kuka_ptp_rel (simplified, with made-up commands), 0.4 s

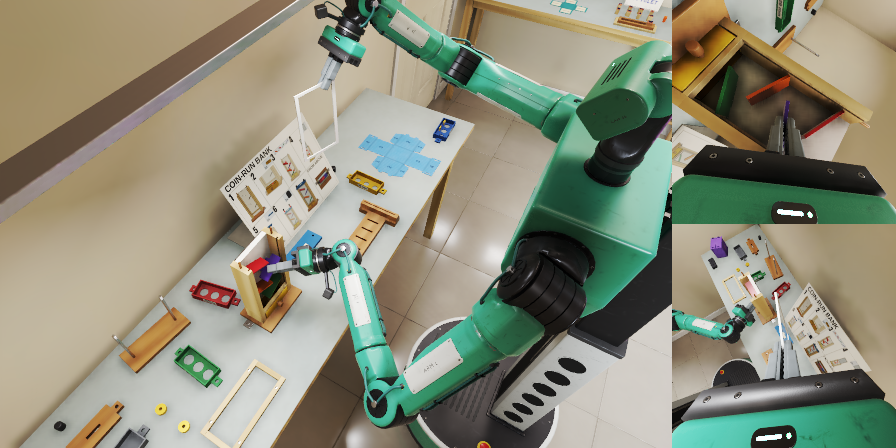R joints 89 17 -50 75 -94 94 -13, 695 -17 1335, 20 53 -82, 94 -35 0, 2. L joints 24 32 -43 105 -34 -82 8, 661 312 959, 80 54 -25, 0 42 91, 4. Torso joints 716. Base. Camera 178 753 1936, 33 -53 -78, -85 -53 -1

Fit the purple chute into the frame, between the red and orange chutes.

R: PTP_REL {A1 0.01, A2 0.01, A3 0.01, A4 0.10, A5 0.00, A6 0.02, A7 0.08}
R: GRIP(0.0)
L: PTP_REL {A1 0.88, A2 -0.48, A3 0.17, A4 -1.37, A5 0.33, A6 0.74, A7 -0.19}
L: GRIP(0.1)
